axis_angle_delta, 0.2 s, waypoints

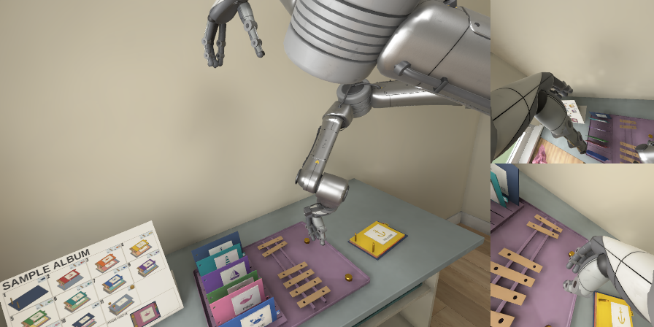R 569 -35 97, -13 15 -98, 70 -69 -20, 25, tips 15 31 134, 25 71 136, 7 71 135, -11 72 131. L 691 75 706, 0 0 -100, -100 0 0, 104, tips 9 10 133, 25 -112 135, 6 -113 135, -11 -113 131. Base. Camera 379 609 690, 51 -77 -38, -86 -48 -18

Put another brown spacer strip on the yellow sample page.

right position: 3.3 4.1 -0.6; rotation: -0.66 -0.63 0.42 9.6; gripper: 2.5; thumb: 0.0 0.0 0.0; index: 0.0 0.0 0.0; middle: 0.0 0.0 0.0; ring: 0.0 0.0 0.0
left position: 0.0 0.0 0.0; rotation: -0.16 -0.99 -0.06 0.1
base: 0.0 0.0 0.0
